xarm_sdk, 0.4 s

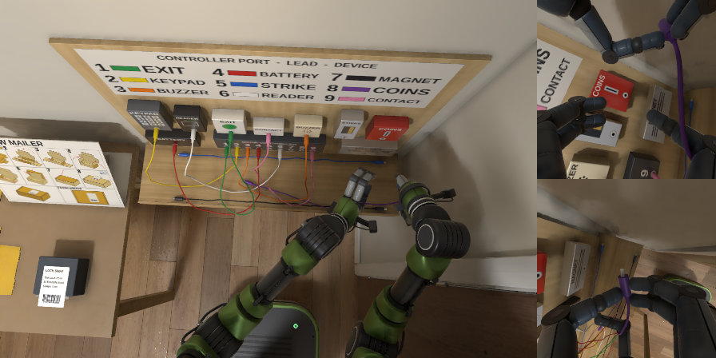R 577 -345 286, 21 -8 -97, -91 -37 -16, 6, tips 0 -12 129, 12 11 130, -12 10 131. L 625 -259 295, 83 -54 -15, -30 -22 -93, 48, tips 0 33 130, 12 -32 131, -12 -32 130. Base. Camera 394 -37 1268, 22 3 -98, 5 -100 -2
right.set_servo_cartesian([576.9, -344.8, 286.4, -170.5, -8.9, -69.3])
right.set_gripper_position(37)
right.move_thumb(0.0, -12.4, 128.9)
right.move_index(11.5, 10.7, 130.4)
right.move_middle(-11.5, 9.8, 130.6)
left.set_servo_cartesian([624.6, -259.3, 294.6, -98.9, -20.0, -119.9])
left.set_gripper_position(323)
left.move_thumb(0.0, 33.0, 129.8)
left.move_index(11.5, -31.8, 130.6)
left.move_middle(-11.5, -32.1, 130.5)
base.move(0.0, 0.0, 0.0)

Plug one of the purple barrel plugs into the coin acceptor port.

right.set_servo_cartesian([580.0, -322.4, 236.0, -171.6, 5.0, -62.1])
right.set_gripper_position(0)
right.move_thumb(0.0, -9.4, 127.2)
right.move_index(11.5, 7.1, 128.9)
right.move_middle(-11.5, 7.2, 129.2)
left.set_servo_cartesian([626.6, -238.8, 328.0, -98.0, -9.9, -115.5])
left.set_gripper_position(324)
left.move_thumb(0.0, 33.2, 129.8)
left.move_index(11.5, -31.9, 130.6)
left.move_middle(-11.5, -32.1, 131.2)
base.move(0.1, 0.0, 0.0)
